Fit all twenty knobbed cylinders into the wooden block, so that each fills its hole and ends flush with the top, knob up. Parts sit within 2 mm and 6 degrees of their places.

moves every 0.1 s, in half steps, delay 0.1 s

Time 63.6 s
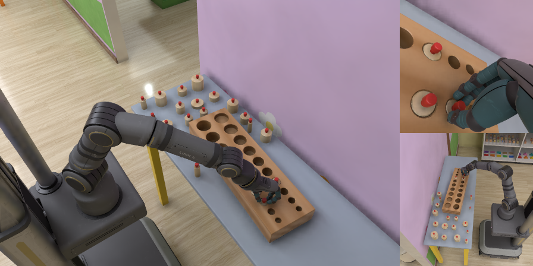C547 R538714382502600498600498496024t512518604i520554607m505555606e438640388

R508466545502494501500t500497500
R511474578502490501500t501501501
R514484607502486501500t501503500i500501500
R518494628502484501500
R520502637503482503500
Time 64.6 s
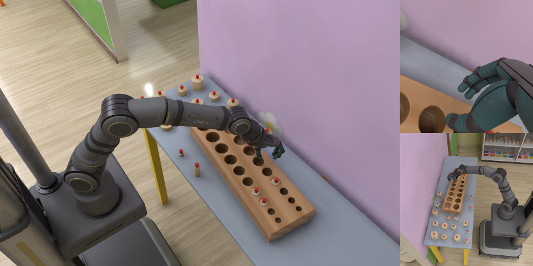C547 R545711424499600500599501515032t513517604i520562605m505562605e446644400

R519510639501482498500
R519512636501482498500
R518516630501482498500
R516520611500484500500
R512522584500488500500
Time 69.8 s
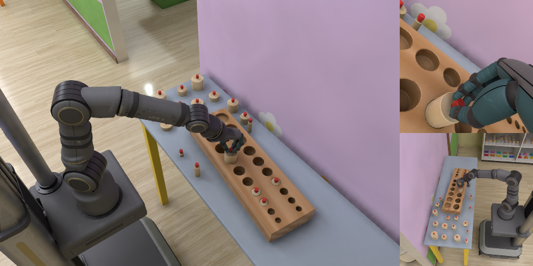C547 R516705421501600501595498530006t513528604i520546606m506546605e418632399

hold
R503502500500500503500
R504506501
R504520501
R503534500500500503500
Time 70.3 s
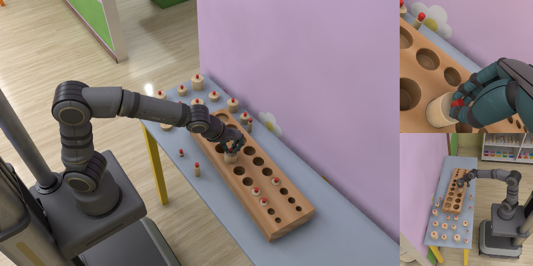C547 R516706421500600501595499530006t513528604i520546606m506546605e419632398

R503544500
R503544500
R502538501
R500526500
hold
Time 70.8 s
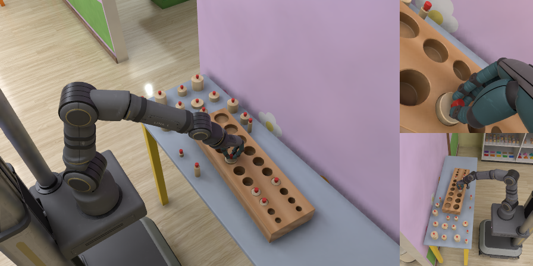C547 R516714422499600501595500530006t513528604i520546606m506546605e423633398

hold
hold
hold
R501502498t500503499i500498499m500499500
Rt499500500i500499500m500499500
Rt500499500i500501500m500501500
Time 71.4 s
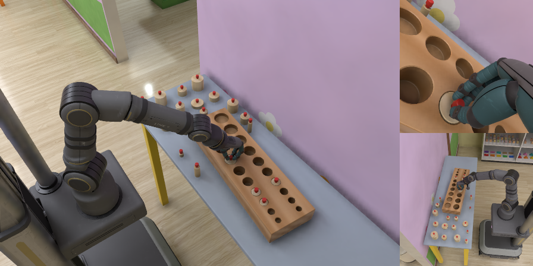C547 R516715421499600501595500530007t513527605i521546606m506546606e423633398

R502502501t500499500i500502500m500502500
Rt500498500i500503500m500503500
R502500501t500497500i500503500m500504500
R500488500t500492500i499511500m500510500
R498476499t500490500i499513500m500513500
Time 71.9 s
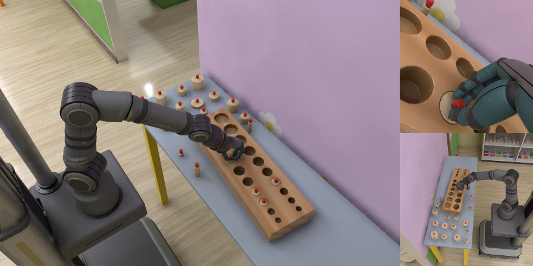C547 R516715421499600501595500530014t513524605i521550606m506550606e423633398

R483470496500494500500t500494500
R461472494500488500500t500498500
R431482490500478500500
R405492487498472499500
R387502484498466499500
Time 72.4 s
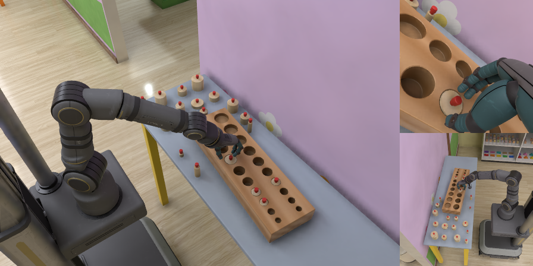C547 R509711420500600501593500537033t512517605i520562606m506562606e414631399

R383508483498466499500e399500516
R398516487500470500500e419504514
R424520490500476500500
R454518494
hold
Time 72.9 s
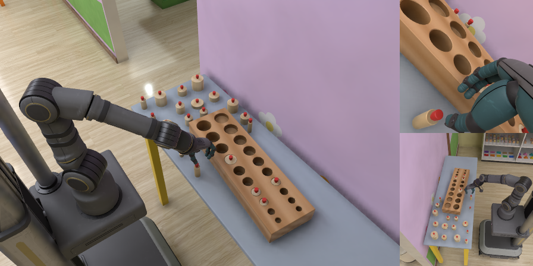C547 R490713418501600500584499554033t512517605i520562606m506562606e398632401

hold
hold
R500502500
hold
Rt500505500i500494500m499496500
R500512500t500507500i500492500m499494500
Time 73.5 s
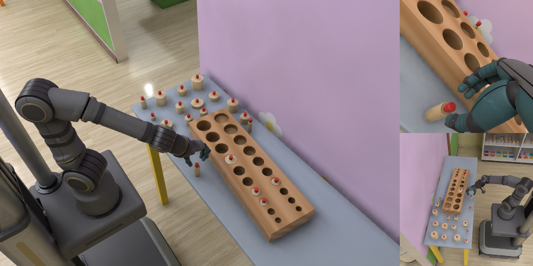C547 R488714418500600500583499556031t513518605i520561606m506561606e398632401

R500522500499500502500t500507500i500492500m500494500
R500530500t500506499i500492499m500494499
R500528500t500505499i500492499m500494499
R500520500t500504500i500493500m500495500
Ri500495500m500496500
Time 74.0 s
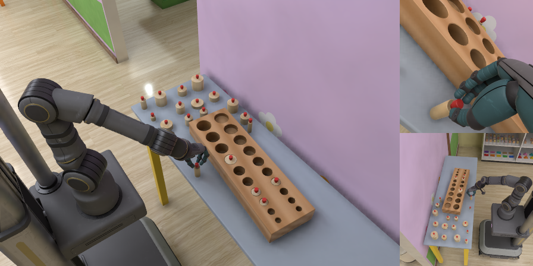C547 R487718418500600500583500556011t513527604i520548606m505552605e400631400

Rt500503500i500494499m500496500
R502502501t500505500i500495499m500495500
Rt500502500i500499500m500499500
Rt500505499i500499500m500499499
hold
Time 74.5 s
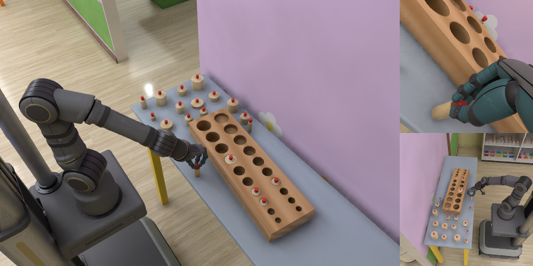C547 R487719418500600500583500556006t513528605i520544606m505550606e401631400

Rt500506498i499497499m500496498
R501498498
R503480500
R507458498
R523426490500504500500
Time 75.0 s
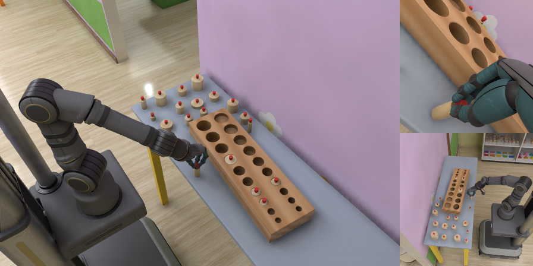C547 R488717418500600500583500556005t513529604i520543605m506549605e399631401

R545406480500510500500
R576406464500518500500
R599418451500526500500
R619442442500530500500
R631460436500532500500
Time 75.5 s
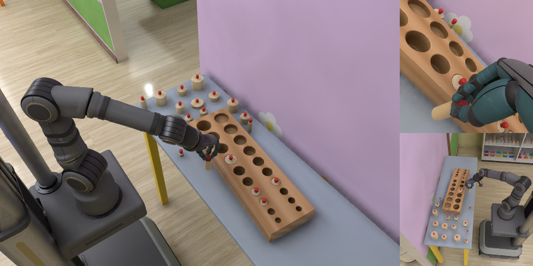C547 R501700411499600500589500546005t513529604i520543605m506549605e405631400

R637476433500534500500
R639484433501534498500
R639490433501534498500
R639492433500534497500
R639492433498534499500
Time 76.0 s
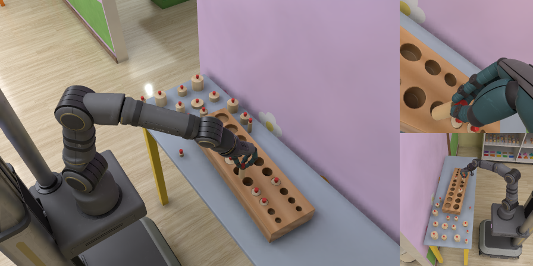C547 R528696398499600501597501525005t513529604i520543605m506549605e427634393

R639494433498534499500
R637502436498534499500
R629514439498532499500
R603530452498526499500
R572540465500518497500
